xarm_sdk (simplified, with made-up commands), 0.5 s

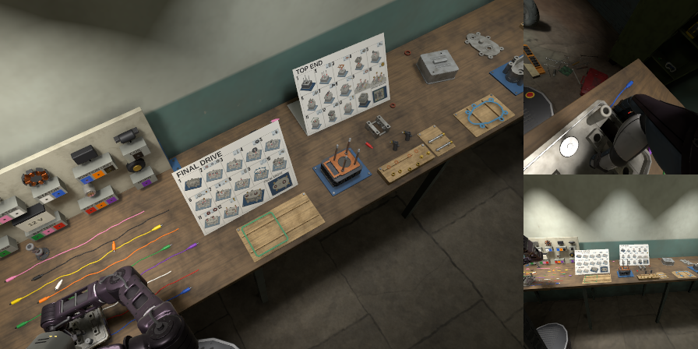R 333 208 43, -2 -27 -96, -19 95 -26, 63, tips 12 1 104, 17 77 105, 4 77 105, -11 80 102, -23 75 92. Base. Camera -117 -335 1407, 44 -19 -88, -49 -87 -5
arm.set_servo_cartesian([332.9, 207.8, 42.7, -164.9, -3.9, -169.7])
arm.set_gripper_position(665)
arm.move_thumb(12.5, 1.3, 104.2)
arm.move_index(17.4, 76.6, 105.1)
arm.move_middle(3.5, 77.3, 104.6)
arm.move_ring(-10.7, 79.6, 102.3)
arm.move_little(-22.5, 75.1, 91.6)
base.move(0.0, 0.0, 0.0)

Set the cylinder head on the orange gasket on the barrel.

arm.set_servo_cartesian([333.5, 207.6, 42.5, -164.9, -3.9, -169.6])
arm.set_gripper_position(564)
arm.move_thumb(12.6, 4.8, 104.3)
arm.move_index(17.5, 73.2, 105.0)
arm.move_middle(3.6, 67.6, 104.7)
arm.move_ring(-10.6, 70.3, 102.3)
arm.move_little(-23.1, 66.0, 91.5)
